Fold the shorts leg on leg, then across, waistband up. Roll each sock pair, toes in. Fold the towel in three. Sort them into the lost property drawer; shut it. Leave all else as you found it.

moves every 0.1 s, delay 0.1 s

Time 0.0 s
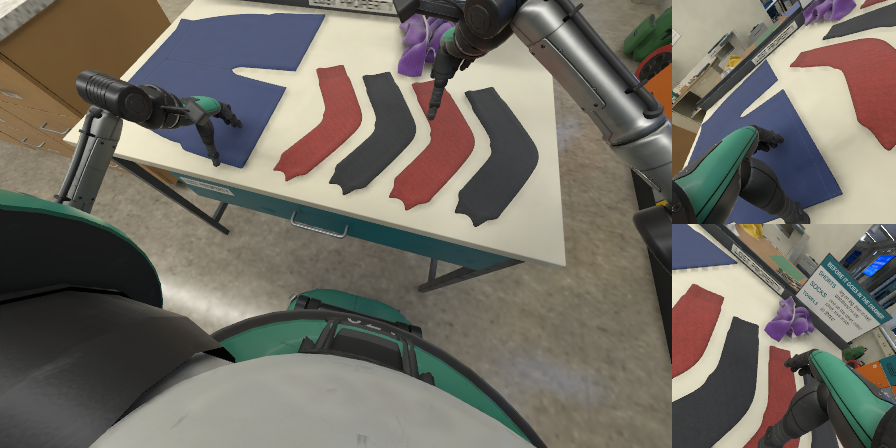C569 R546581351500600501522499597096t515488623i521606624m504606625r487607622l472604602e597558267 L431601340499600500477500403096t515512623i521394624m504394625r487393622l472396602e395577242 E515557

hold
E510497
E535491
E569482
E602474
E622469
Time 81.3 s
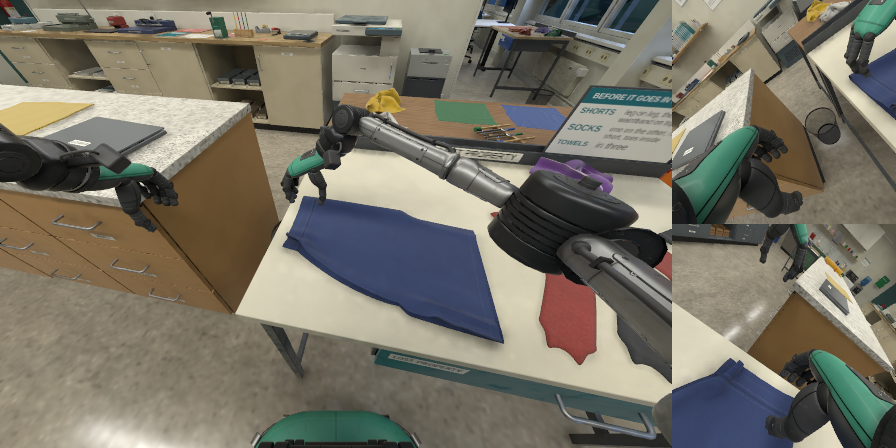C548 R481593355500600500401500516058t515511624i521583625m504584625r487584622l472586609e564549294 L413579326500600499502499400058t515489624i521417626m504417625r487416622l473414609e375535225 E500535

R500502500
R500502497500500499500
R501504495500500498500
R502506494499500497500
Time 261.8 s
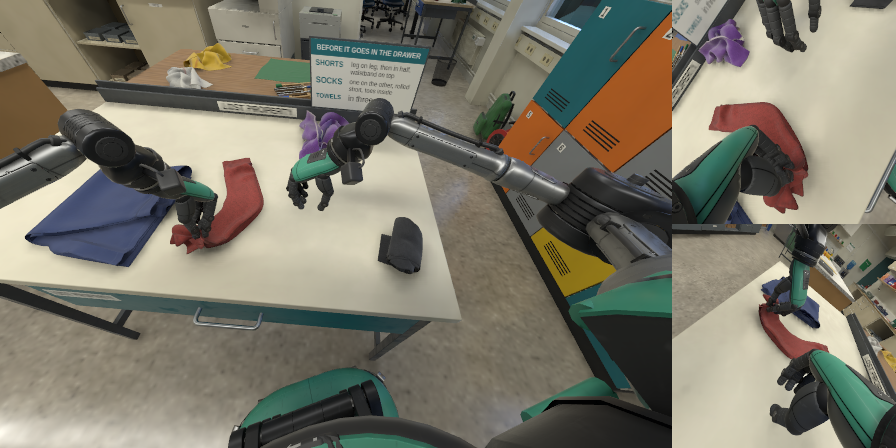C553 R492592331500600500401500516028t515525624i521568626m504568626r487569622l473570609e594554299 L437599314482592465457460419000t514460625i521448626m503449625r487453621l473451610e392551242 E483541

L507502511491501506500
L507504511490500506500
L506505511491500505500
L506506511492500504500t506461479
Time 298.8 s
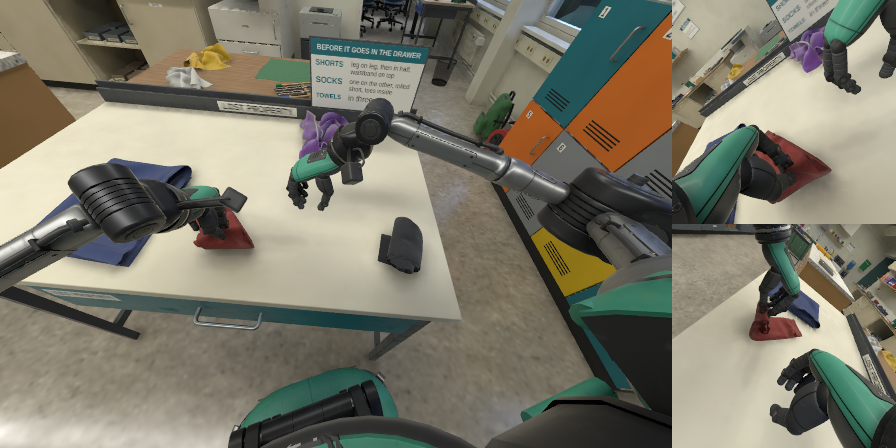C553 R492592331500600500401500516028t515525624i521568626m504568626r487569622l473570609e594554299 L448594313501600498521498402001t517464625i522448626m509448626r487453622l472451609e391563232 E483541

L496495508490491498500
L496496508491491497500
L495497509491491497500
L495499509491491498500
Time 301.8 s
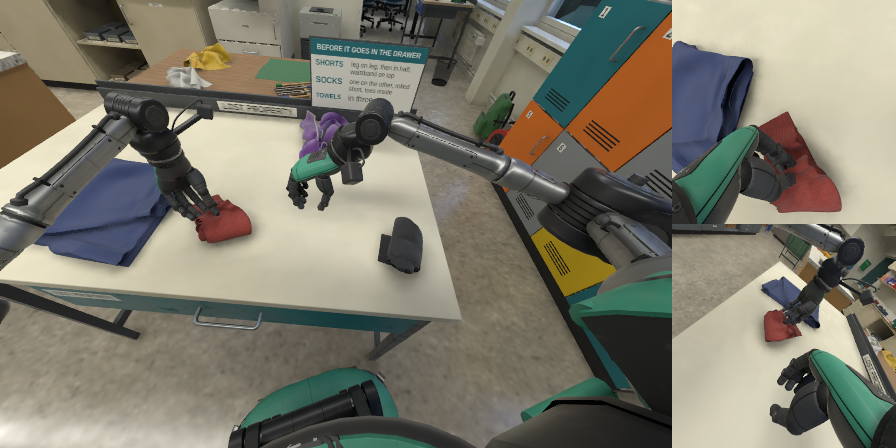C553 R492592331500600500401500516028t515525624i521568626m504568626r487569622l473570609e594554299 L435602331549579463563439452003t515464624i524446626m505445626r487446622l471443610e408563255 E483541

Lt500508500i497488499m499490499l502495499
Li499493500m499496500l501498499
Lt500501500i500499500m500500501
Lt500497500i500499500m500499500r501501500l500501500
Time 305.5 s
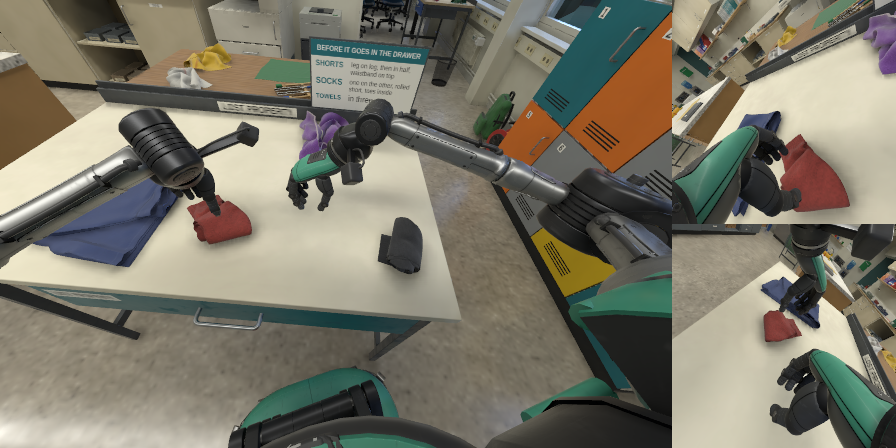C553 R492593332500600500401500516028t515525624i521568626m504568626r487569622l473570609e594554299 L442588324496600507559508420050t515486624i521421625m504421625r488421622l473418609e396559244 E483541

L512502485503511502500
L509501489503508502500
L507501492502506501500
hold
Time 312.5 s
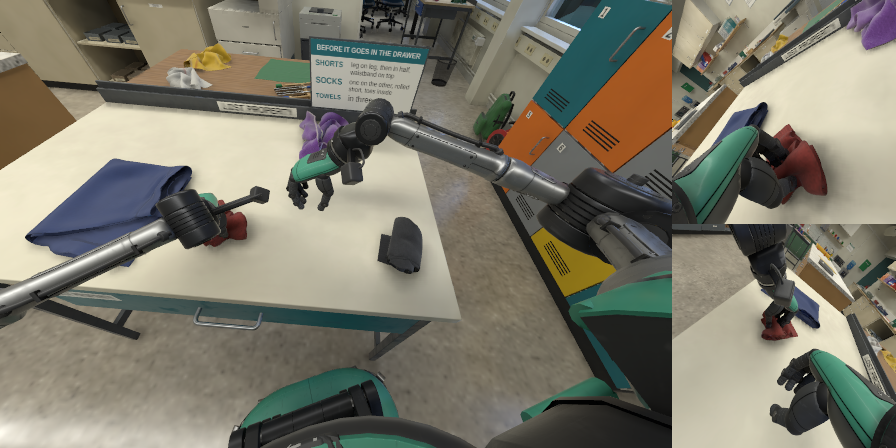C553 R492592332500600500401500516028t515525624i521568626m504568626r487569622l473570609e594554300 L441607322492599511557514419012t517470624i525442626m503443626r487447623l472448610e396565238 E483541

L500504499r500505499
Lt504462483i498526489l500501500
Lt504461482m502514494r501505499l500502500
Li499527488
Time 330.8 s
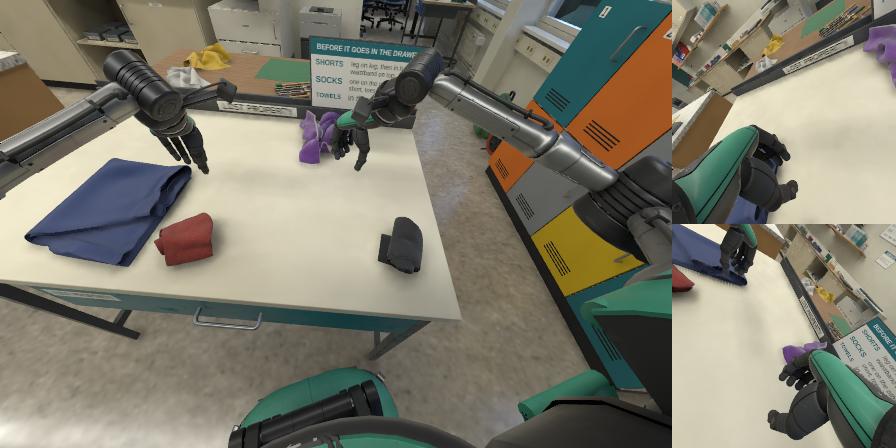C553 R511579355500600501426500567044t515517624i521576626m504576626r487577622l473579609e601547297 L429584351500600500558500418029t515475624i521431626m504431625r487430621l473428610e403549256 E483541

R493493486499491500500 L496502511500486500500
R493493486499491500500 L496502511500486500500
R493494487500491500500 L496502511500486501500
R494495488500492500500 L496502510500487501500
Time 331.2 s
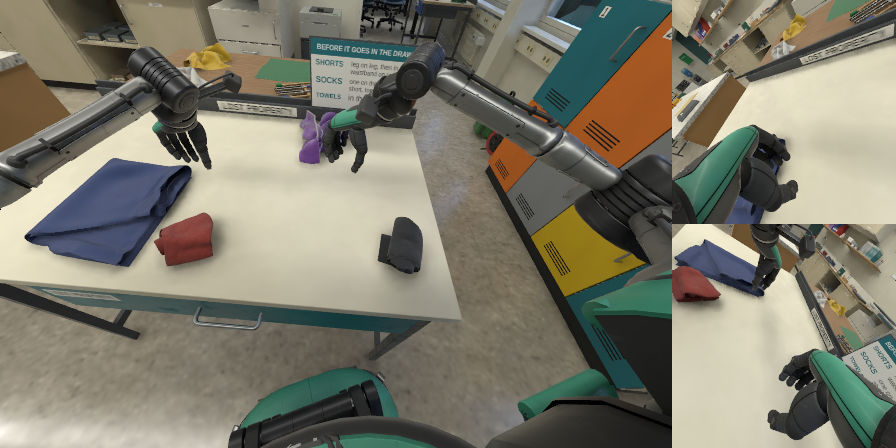C553 R508577349500600501418500557044t515517624i521576626m504576626r487577622l473579609e601547297 L427585356500600500573499432029t515475624i521431626m504431625r487430621l473428610e409549262 E483541

R494495489500493500500 L497501509501489500500
R495496491500495500500 L498501506501491500500
R497497494500496500500 L498501504500494500500
R499499497 L499500502500497500500
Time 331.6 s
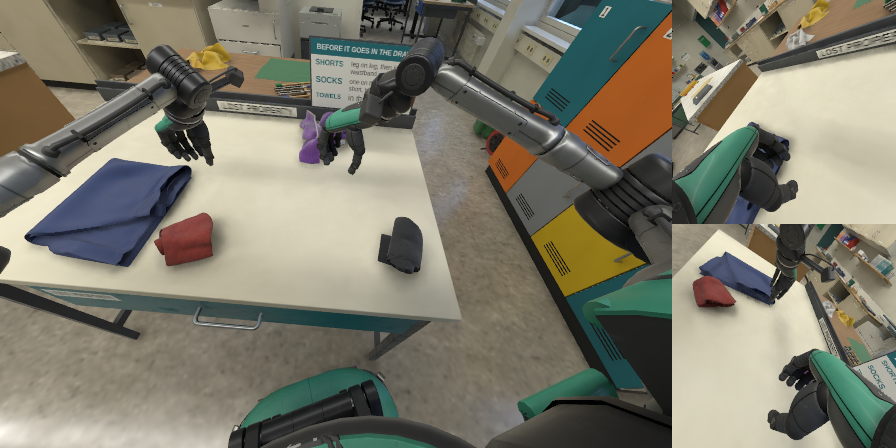C553 R506575346501600501413500550044t515517624i521576626m504576626r487577622l473579609e601547297 L426586359500600500582500442029t515475624i521431626m504431625r487430621l473428610e414548265 E483541

hold
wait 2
L500500500 B500500499
B502501491
B506502477
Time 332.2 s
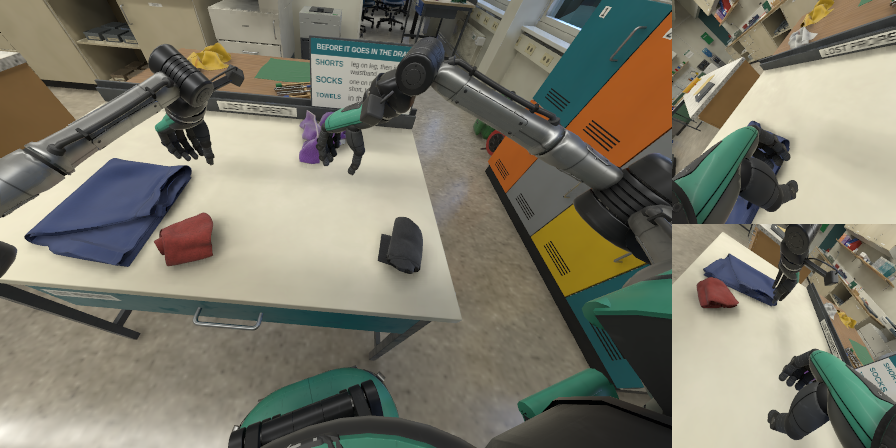C553 R506575346501600501413500549044t515517624i521576626m504576626r487577622l473579609e601547297 L426586359500600500582500443029t515475624i521431626m504431625r487430621l473428610e415548266 E483541

B510503461
R500500501 B514504448
B516504437
B518505430
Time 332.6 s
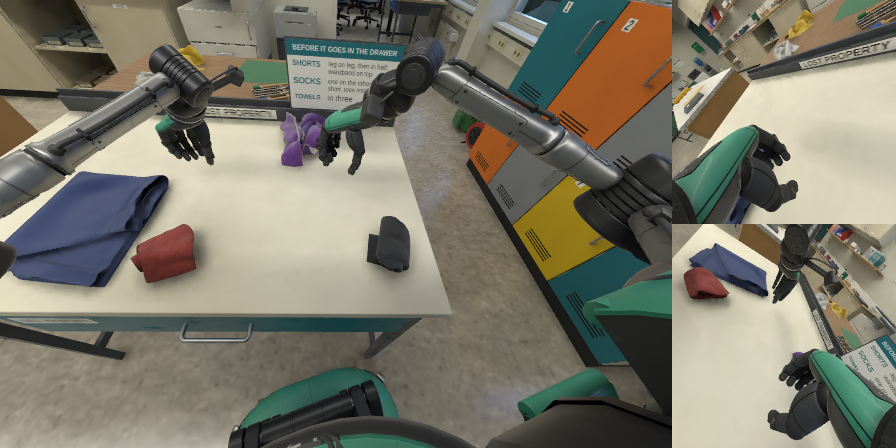C553 R506575346501600501413500549044t515517624i521576626m504576626r487577622l473579609e601547297 L426586359501600500582500443029t515475624i521431626m504431625r487430621l473428610e414548266 E483541

B519505427
B518505429
B516504435
B514504446
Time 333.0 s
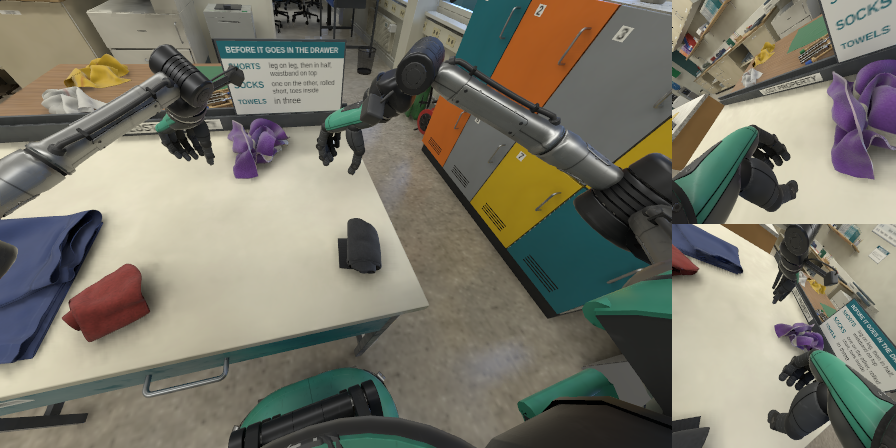C553 R506575345501600501413500549044t515517624i521576626m504576626r487577622l473579609e601547297 L426586359501600500582500443029t515475624i521431626m504431625r487430621l473428610e415548265 E483541

B511503460
B506502477
hold
R500499498500500500500
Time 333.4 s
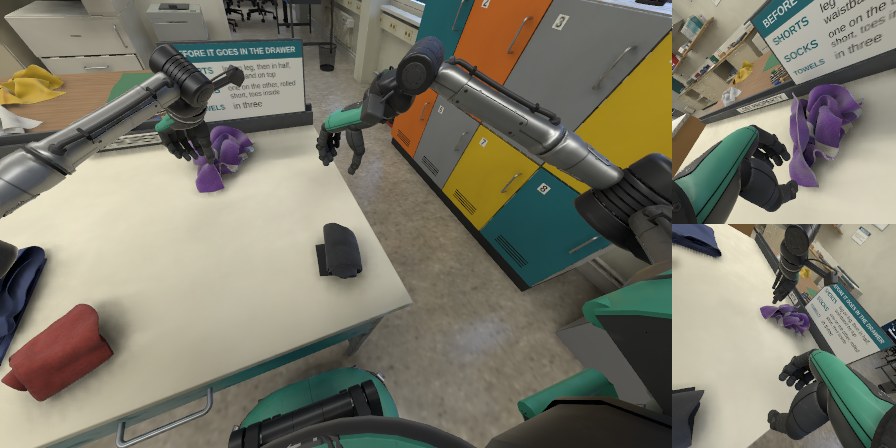C553 R506575345500600501413500549044t515517624i521576626m504576626r487577622l473579609e601547296 L426586359500600500582500443029t515475624i521431626m504431625r487430621l473428610e415548265 E483541

hold
hold
R500500501
hold
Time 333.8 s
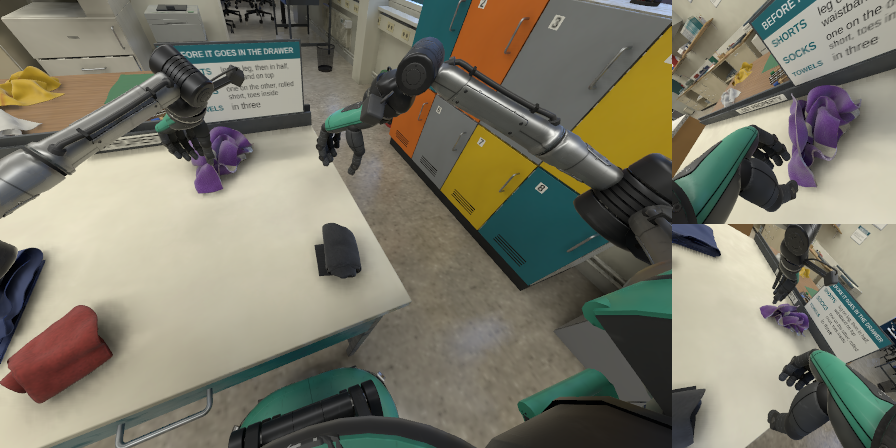C553 R506575345500600500413500549044t515517624i521576626m504576626r487577622l473579609e601547297 L426586359500600500582500443029t515475624i521431626m504431625r487430621l473428610e414548265 E483541

hold
hold
E507498
E529493
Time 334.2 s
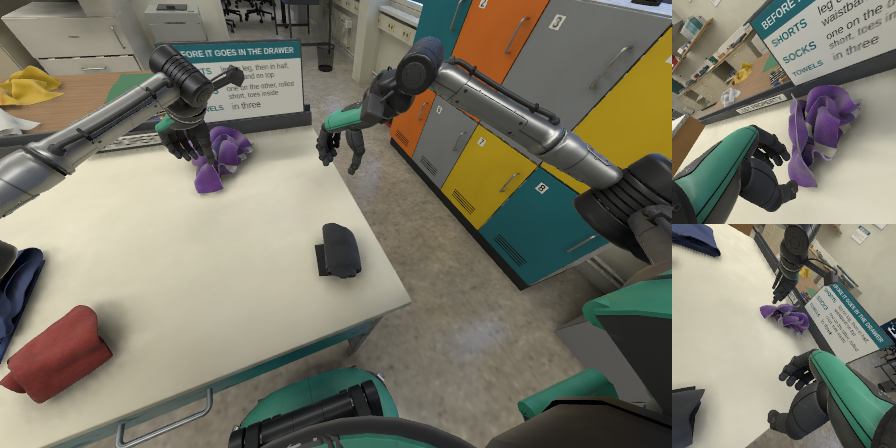C553 R506575345500600500413500549044t515517624i521576626m504576626r487577622l473579609e601547297 L426586359500600500582500443029t515475624i521431626m504431625r487430621l473428610e414548265 E483541

E558486
E580480
E583479
E563484
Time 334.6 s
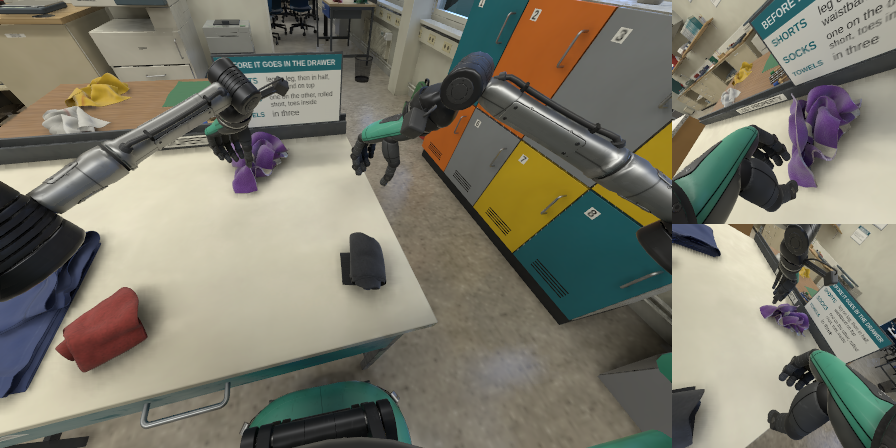C550 R533576341500600500426500567044t515517624i521576626m504576626r487577622l473579609e614548273 L457587372500600500567500426029t515475624i521431626m504431625r487430621l473428610e425549283 E496538

hold
hold
hold
hold
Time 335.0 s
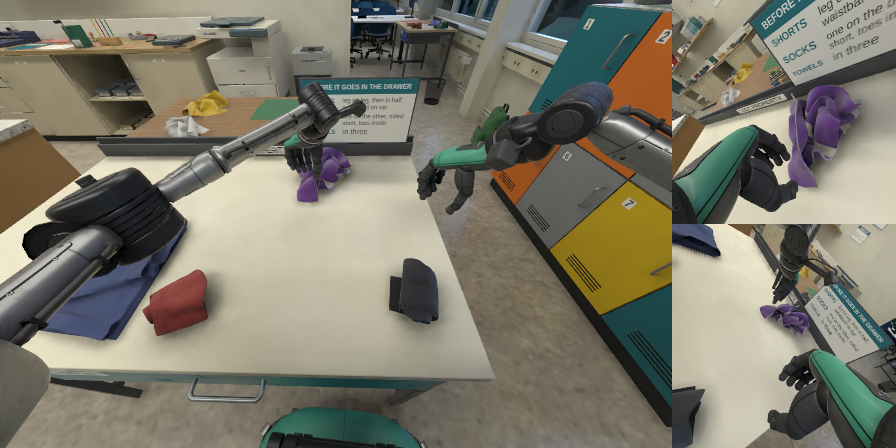C548 R551577335501600500438500578044t515517624i521576626m504576626r487577622l473579609e620549254 L482588378500600500554500416029t515475624i521431626m504431625r487430621l473428610e436550295 E505536

hold
hold
L500502500500501500500
L500504500
L500507499500503500500
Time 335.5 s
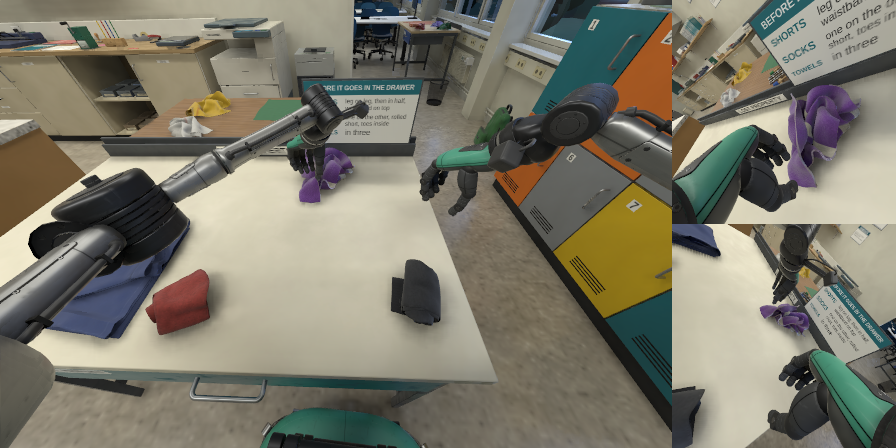C548 R552577334501600500438500579044t515517624i521576626m504576626r487577622l473579609e620549254 L483589378501600500553500415029t515475624i521431626m504431625r487430621l473428610e436550295 E506536

L500509499500504500500
L500511499500504500500
L500512499500505500500
L500513498500505500500
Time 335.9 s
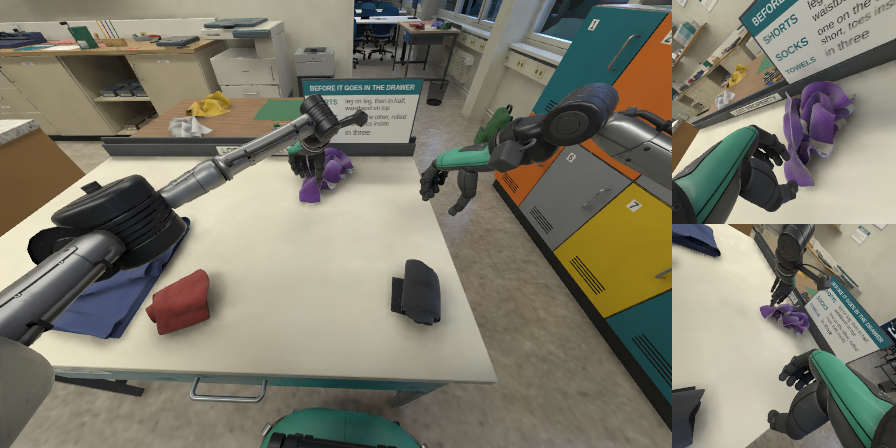C548 R552577334501600500438500579044t515517624i521576626m504576626r487577622l473579609e620549254 L483594377500600500548500412029t515475624i521431626m504431625r487430621l473428610e434553294 E506536

L500514498500505500500
L500513499500504500500
L500513499500504500500
L501514498
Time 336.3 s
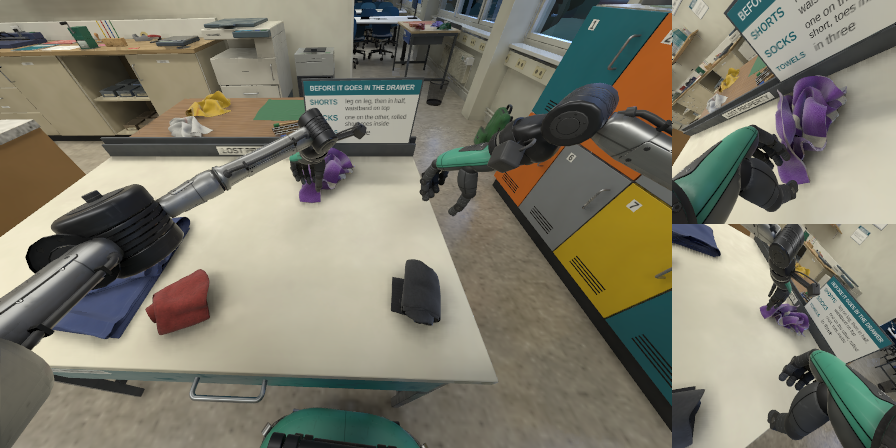C548 R552577334501600500438500579044t515517624i521576626m504576626r487577622l473579609e620549254 L483599377500600500542500409029t515475624i521431626m504431625r487430621l473428610e433556293 E506536

L501514498
L501513498
L500513498
L500512498
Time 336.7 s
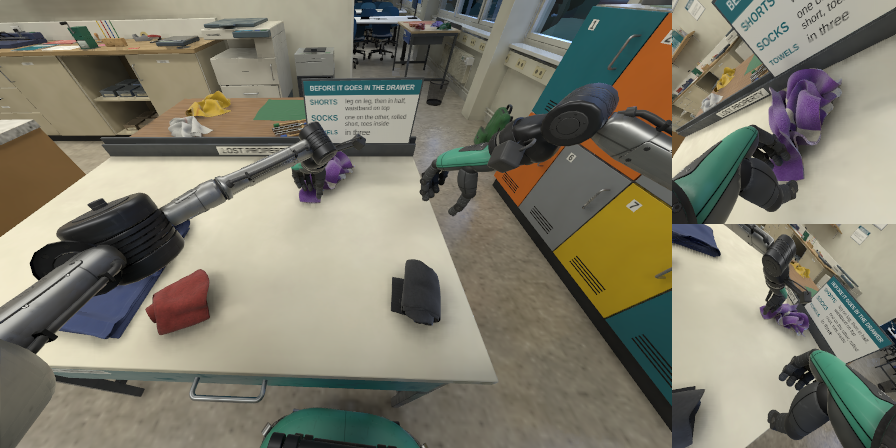C548 R552577334501600500438500579044t515517624i521576626m504576626r487577622l473579609e620549254 L483605376500600500542500409029t515475624i521431626m504431625r487430621l473428610e433558292 E506536

L500510499
L500507499
L500505499
L500503499
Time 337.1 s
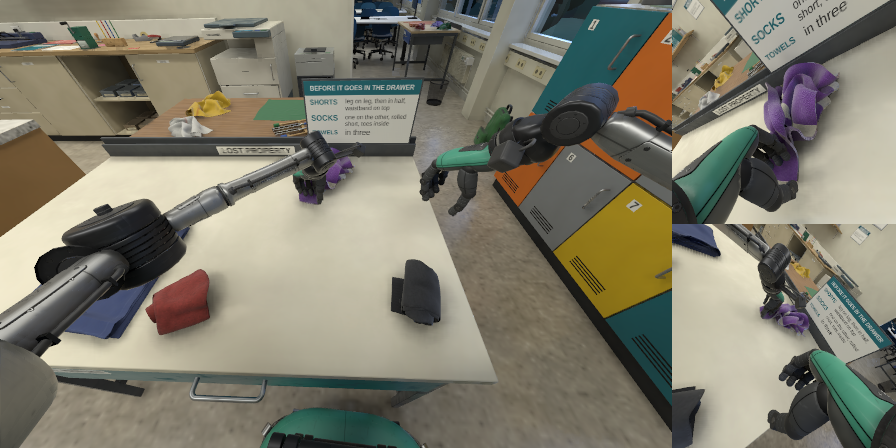C548 R552577334501600500438500579044t515517624i521576626m504576626r487577622l473579609e620549254 L483609376500600500542500409029t515475624i521431626m504431625r487430621l473428610e433560292 E506536

hold
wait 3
L500501500
L500503500
L500504500
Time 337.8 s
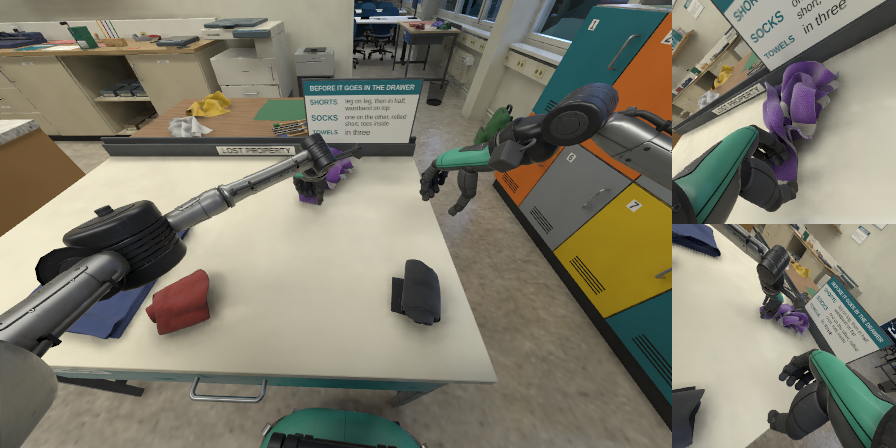C548 R552577334501600500438500579044t515517624i521576626m504576626r487577622l473579609e620549254 L483609376500600500542500409029t515475624i521431626m504431625r487430621l473428610e433560292 E506536

L500503500
L500503499
L500503499
L500504499
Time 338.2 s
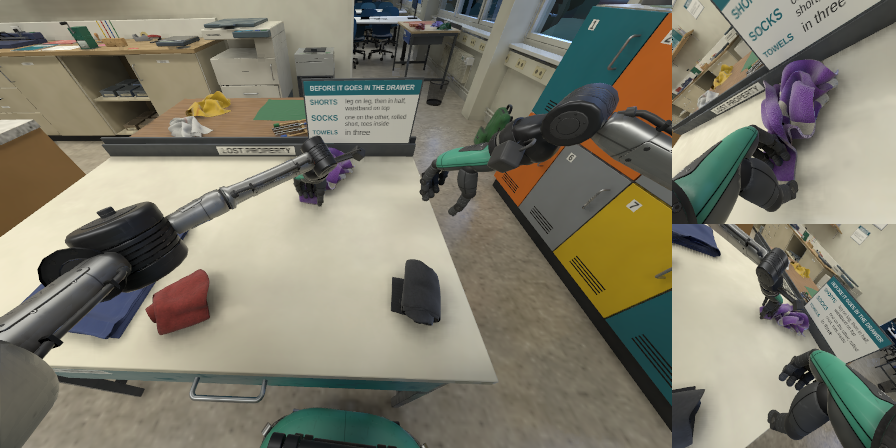C548 R552577334501600500438500579044t515517624i521576626m504576626r487577622l473579609e620549254 L483611376500600500542500409029t515475624i521431626m504431625r487430621l473428610e433561292 E506536

hold
hold
Lt500498501i500503500m500502501r500502500l500502500
Lt500496500i500505500m500504500r500505500l500505500
Lt500496500i500506500m500505500
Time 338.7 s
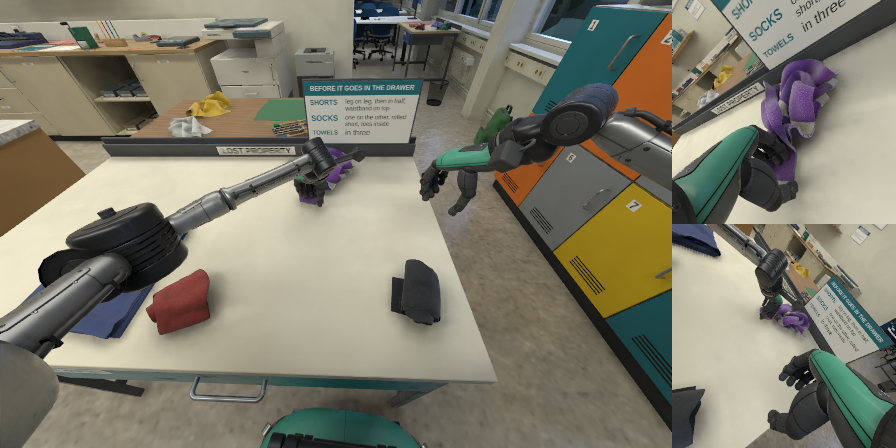C548 R552577334501600500438500579044t515517624i521576626m504576626r487577622l473579609e620549254 L483611376500600501542501409028t515475624i521431626m504431625r487431621l473428610e433561292 E506536

Lt500495500i500506500m500505500r500505500l500505500
Li500506500m500504500r500505500l500505500
Lt500496500i500506500m500504500r500505500l500506500
Lt500496500i500506500m500504500r500505500l500506500
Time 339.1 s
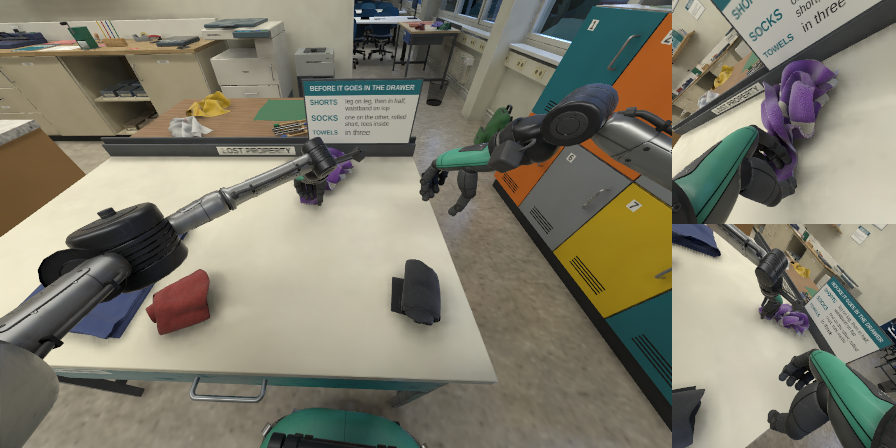C548 R552577334501600500438500579044t515517624i521576626m504576626r487577622l473579609e620549254 L483611376500600501542501409015t515469624i521439626m504438625r487438621l472436610e433561292 E506536

Lt500495500i500506500m500504501r500505500l500506500
Lt500496500i500507500m500504501r500505500l500506500
L500504499t500495500i500507499m500505500r500505500l500506500
Lt500495500i500508498m500505500r500505500l500506500
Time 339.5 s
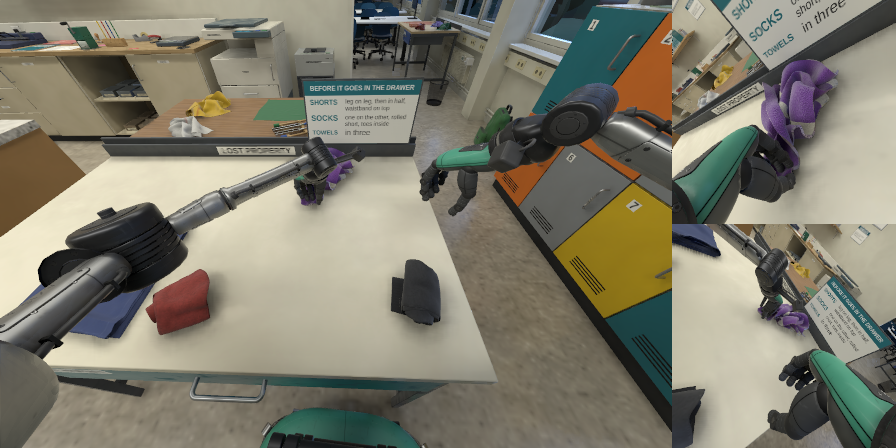C548 R552577334501600500438500579044t515517624i521576626m504576626r487577622l473579609e620549254 L483611376500600501542501409005t515465625i521446626m504443626r487444622l472444610e433561292 E506536

L500504499t500494500i500507498m500505500r500505500l500506499
Lt500497499i500503499m500505500r500505500
Lm500506500r500505500
L500503499t500495498m500504499
